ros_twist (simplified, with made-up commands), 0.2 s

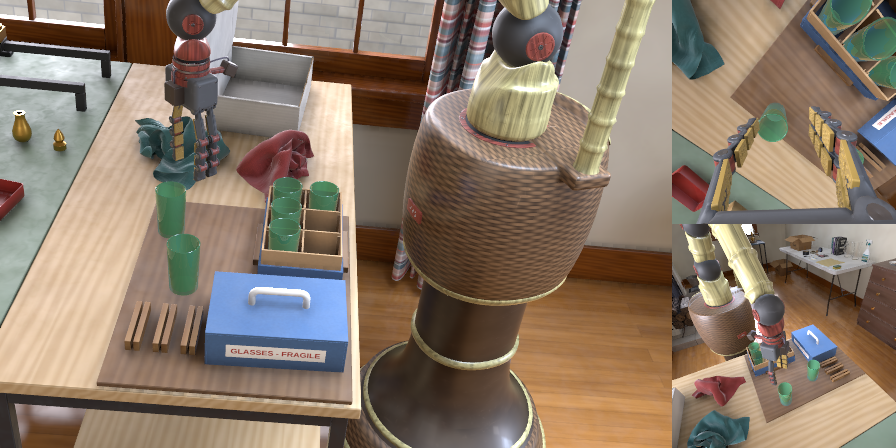R 643 -87 934, 0 0 -100, -41 91 1, 71. Camera 928 1211 1729, -34 -75 -57, -93 35 11

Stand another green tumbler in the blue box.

twist: {linear: {x: 0.129, y: -0.028, z: -0.077}, angular: {x: 0.00, y: 0.00, z: 0.00}}
gripper: {position: 0.071}
